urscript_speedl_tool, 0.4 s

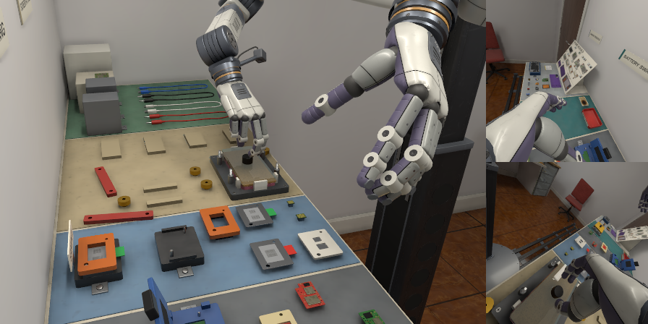R 21 405 863, 0 100 -2, 56 -1 -83, 38, tips 15 20 124, 24 73 125, 6 73 125, -10 40 66, -21 39 59. L 97 174 382, -70 70 -14, -33 -13 94, 96, tips 15 12 123, 21 -106 124, 4 -106 125, -13 -107 122, -28 -104 102. Base. Camera 480, 1 46 89, 100 -3 0

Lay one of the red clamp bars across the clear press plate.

speedl(in_tool([0.000, 0.000, -0.012, 0.00, 0.00, 0.00]), a=5) # right
rq_move(154) # right
set_thumb([0.000, 0.000, 0.000]) # right
set_index([0.000, 0.000, 0.000]) # right
set_middle([0.000, 0.000, 0.000]) # right
set_ring([0.000, 0.000, 0.000]) # right
set_little([0.000, 0.000, 0.000]) # right
speedl(in_tool([0.000, 0.000, 0.000, 0.00, 0.00, 0.00]), a=5) # left
rq_move(0) # left
set_thumb([0.000, 0.000, 0.000]) # left
set_index([0.000, 0.000, 0.000]) # left
set_middle([0.000, 0.000, 0.000]) # left
set_ring([0.000, 0.000, 0.000]) # left
set_little([0.000, 0.000, 0.000]) # left
set_base([0.000, 0.000, 0.000])
